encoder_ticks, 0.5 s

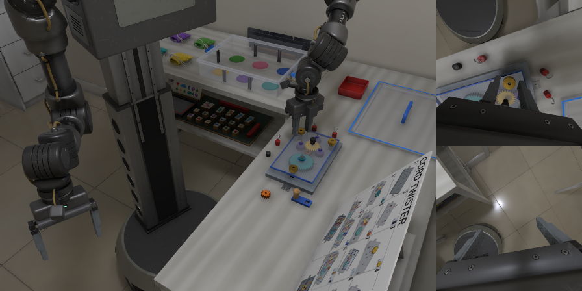R joints -12 -2 23 127 7 -99 -29, 333 -402 95, 23 -13 -97, -1 -99 13, 110. L joints 53 54 -94 114 -65 -32 132, 339 342 52, 0 0 -100, 18 98 0, 37. Torso joints 868. Base. Camera 954 -413 789, -63 44 -64, 60 80 -4
1907,2020,2312,3488,2124,918,1715,110,2653,2668,980,3341,1307,1680,3550,37,868,0,0,2048

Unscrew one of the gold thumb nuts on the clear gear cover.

1908,2019,2313,3488,2126,919,1711,110,2700,2664,906,3343,1346,1688,2739,37,869,0,0,2048
